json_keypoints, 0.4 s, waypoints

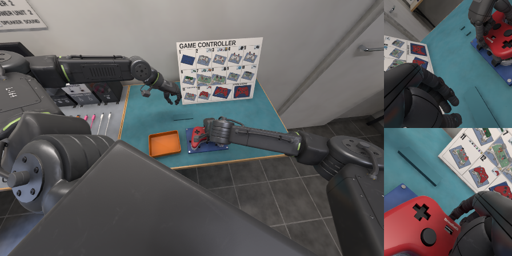R 401 116 47, 0 0 -100, 81 59 0, 41, tips 12 3 105, 13 76 105, 6 38 53, -9 36 47, -18 35 43. L 431 306 122, 0 0 -100, -65 76 0, 8, tips 13 -29 104, 20 -50 105, 5 -49 105, -8 -34 56, -18 -33 50. Base. Head 29 59. Camera 113 35 568, 45 25 -86, 48 -88 0
{"right": {"points": [400.7, 115.6, 166.6, 376.3, 98.0, 46.5, 425.8, 133.8, 46.7], "thumb": [12.5, 3.1, 104.7], "index": [12.9, 75.7, 105.4], "middle": [5.6, 38.0, 52.6], "ring": [-8.8, 35.9, 46.9], "little": [-18.3, 34.8, 42.7]}, "left": {"points": [431.2, 305.4, 242.4, 421.9, 316.2, 122.4, 440.0, 294.9, 122.4], "thumb": [12.5, -28.9, 104.2], "index": [19.8, -49.7, 105.4], "middle": [5.2, -49.2, 104.9], "ring": [-8.3, -33.7, 55.5], "little": [-17.9, -32.9, 50.1]}, "base": [0.0, 0.0, 0.000], "head": [0.502, 1.024]}

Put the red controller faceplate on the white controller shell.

{"right": {"points": [401.6, 115.7, 161.8, 383.1, 102.6, 41.7, 420.5, 129.1, 41.8], "thumb": [13.6, 17.1, 104.3], "index": [13.7, 62.5, 105.2], "middle": [5.6, 37.5, 53.2], "ring": [-9.0, 36.0, 46.6], "little": [-17.8, 34.3, 43.2]}, "left": {"points": [431.2, 305.3, 242.4, 421.8, 316.2, 122.4, 440.0, 294.8, 122.3], "thumb": [12.4, -28.9, 104.1], "ring": [-8.3, -33.7, 55.6], "little": [-17.8, -32.9, 50.2]}, "base": [0.2, 0.0, 0.000]}
